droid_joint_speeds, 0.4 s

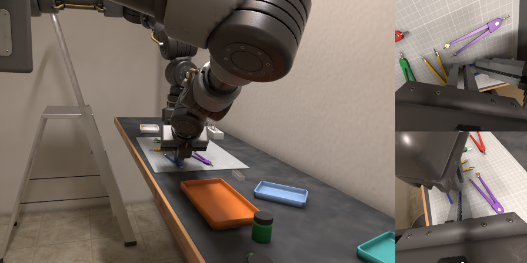R joints 72 41 -110 114 -14 -16 -109, 473 -78 19, 26 70 -67, 94 -34 0, 5. L joints 96 -11 -123 82 -57 10 -39, 489 -34 22, 0 0 -100, -69 -72 0, 14. Torso joints 742. Base. Camera 105 -786 257, 50 84 -21, 87 -50 6

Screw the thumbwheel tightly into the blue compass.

[0.00, 0.00, 0.00, 0.00, 0.00, 0.00, 0.00, 1.00, -0.21, 0.10, 0.37, -0.09, -0.38, -0.22, 1.69, 0.87, 0.000, 0.000, 0.000, 0.000]
